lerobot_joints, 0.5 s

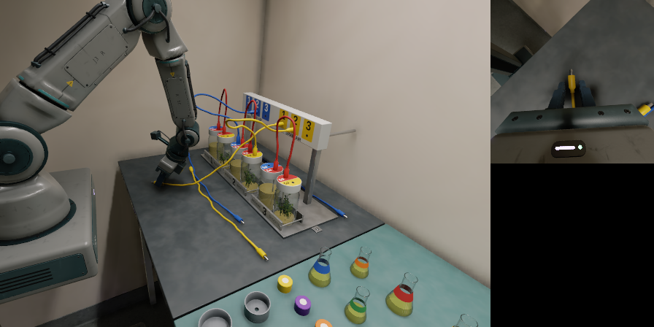R joints -16 43 9 121 40 35 24, 370 247 21, -35 36 -87, 63 77 7, 26. Torso joints 596. Base. Camera 231 -598 495, 44 79 -43, 89 -46 6
{"j1.pos": -15.5, "j2.pos": 43.1, "j3.pos": 9.1, "j4.pos": 120.8, "j5.pos": 40.2, "j6.pos": 34.8, "j7.pos": 24.1, "grip.pos": 24, "t1.pos": 595.6, "forward.pos": 0.0, "left.pos": 0.0, "turn_left.pos": 0.0}

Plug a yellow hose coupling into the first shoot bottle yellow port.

{"j1.pos": -15.7, "j2.pos": 43.9, "j3.pos": 9.6, "j4.pos": 120.9, "j5.pos": 40.8, "j6.pos": 33.6, "j7.pos": 23.8, "grip.pos": 0, "t1.pos": 595.5, "forward.pos": 0.2, "left.pos": 0.0, "turn_left.pos": 0.0}
